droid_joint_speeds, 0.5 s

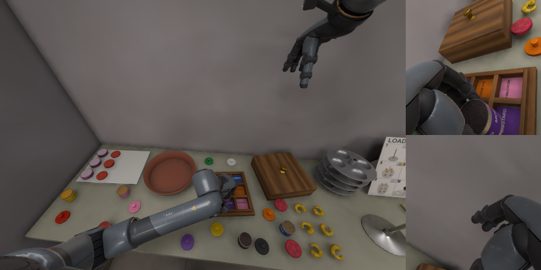R joints 85 70 -40 89 -103 96 -145, 577 -188 578, 0 0 -100, 100 0 0, 96, tips 17 -13 122, 29 106 123, 6 107 125, -18 107 121. L joints 16 25 -56 116 11 -69 26, 436 -44 113, -1 0 -100, -75 66 1, 40, tips 16 -18 124, 26 -75 124, 6 -74 124, -13 -42 57. Torso joints 813. Base. Camera 133 11 725, 73 10 -67, 14 -99 0

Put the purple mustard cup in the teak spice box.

[0.00, 0.00, 0.00, 0.00, 0.00, 0.00, 0.00, 0.00, 0.000, 0.000, 0.000, 0.000, 0.000, 0.000, 0.000, 0.000, 0.000, 0.000, 0.000, 0.000, 0.04, -0.10, -0.06, -0.14, -0.06, 0.06, 0.02, 0.73, 0.000, 0.000, 0.000, 0.000, 0.000, 0.000, 0.000, 0.000, 0.000, 0.000, 0.000, 0.000, 0.000, 0.000, 0.000, 0.000]
